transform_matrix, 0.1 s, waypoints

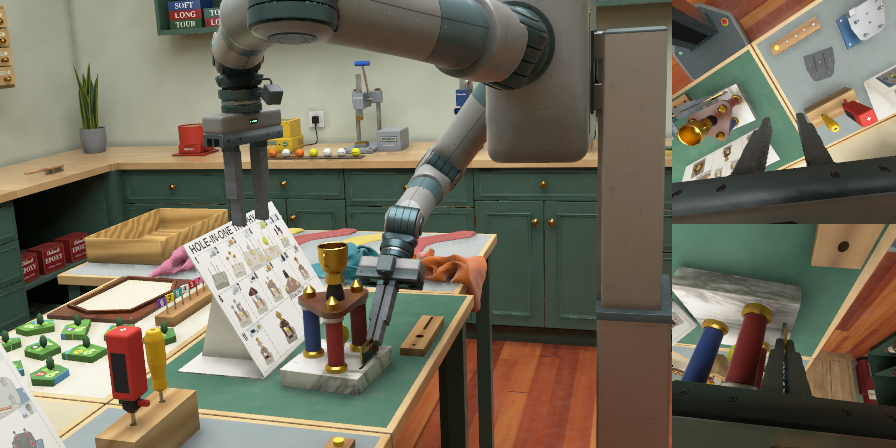R 347 103 73, 6 70 -71, -100 9 0, 3. L 461 360 368, 0 0 -100, 36 93 0, 39. Base. Camera -126 1547 642, 34 -91 -22, -94 -34 -6
right matrix: -0.059 -0.996 0.061 0.347 -0.704 0.085 0.705 0.103 -0.707 -0.002 -0.707 0.073; gripper: 0.003
left matrix: -0.933 0.361 0.003 0.461 0.361 0.933 0.001 0.360 -0.003 0.002 -1.000 0.368; gripper: 0.039
base: 0.000 0.000 0.000

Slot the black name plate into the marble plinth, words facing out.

right matrix: -0.055 -0.997 0.058 0.347 -0.708 0.080 0.702 0.103 -0.704 -0.003 -0.710 0.074; gripper: 0.000
left matrix: -0.933 0.361 0.003 0.462 0.361 0.933 0.000 0.360 -0.003 0.001 -1.000 0.368
